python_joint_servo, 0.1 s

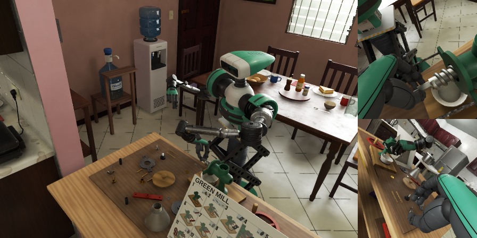R joints -9 47 35 126 115 -81 -50, 355 -254 200, 17 46 -87, 29 82 49, 23, tips 15 28 124, 23 65 126, 6 66 125, -10 40 66, -22 39 59. L joints 109 44 -108 95 122 -110 -112, 397 228 147, -3 29 -96, 98 19 3, 6, tips 15 -35 124, 23 -57 126, 6 -55 125, -10 -42 57, -22 -41 51. Torso joints 248. Base. Camera 976 1117 1026, -37 -77 -52, -91 41 4
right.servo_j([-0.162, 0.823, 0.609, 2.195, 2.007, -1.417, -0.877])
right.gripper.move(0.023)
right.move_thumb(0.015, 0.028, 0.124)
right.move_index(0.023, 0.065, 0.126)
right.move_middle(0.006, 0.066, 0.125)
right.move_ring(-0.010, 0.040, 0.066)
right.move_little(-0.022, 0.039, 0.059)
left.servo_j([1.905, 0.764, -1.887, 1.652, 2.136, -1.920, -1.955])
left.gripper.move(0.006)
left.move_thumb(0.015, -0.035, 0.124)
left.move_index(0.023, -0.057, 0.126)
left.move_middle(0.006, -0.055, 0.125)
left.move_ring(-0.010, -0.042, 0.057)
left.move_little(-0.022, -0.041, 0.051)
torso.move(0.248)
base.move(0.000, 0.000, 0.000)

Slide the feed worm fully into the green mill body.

right.servo_j([-0.161, 0.824, 0.609, 2.196, 2.007, -1.417, -0.876])
right.move_thumb(0.015, 0.027, 0.124)
right.move_middle(0.006, 0.065, 0.125)
right.move_ring(-0.010, 0.041, 0.066)
right.move_little(-0.021, 0.039, 0.060)
left.servo_j([1.957, 0.792, -1.950, 1.670, 2.147, -1.909, -1.990])
left.gripper.move(0.000)
left.move_thumb(0.016, -0.047, 0.121)
left.move_index(0.022, -0.048, 0.123)
left.move_middle(0.006, -0.051, 0.124)
left.move_little(-0.021, -0.040, 0.052)
